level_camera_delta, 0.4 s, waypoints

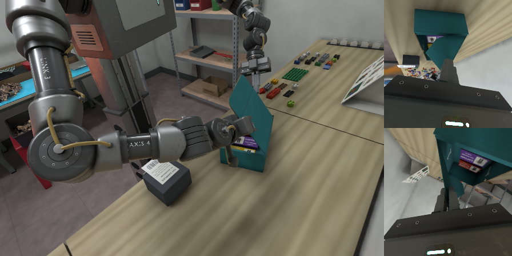R 132 427 511, 60 46 66, -76 59 28, 7. L 207 415 718, -9 70 -71, 89 -26 -37, 0. Base. Camera 596, -8 62 78, 99 12 0

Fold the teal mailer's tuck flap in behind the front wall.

R488513505492499484497 L473448470531492488500 B500500500
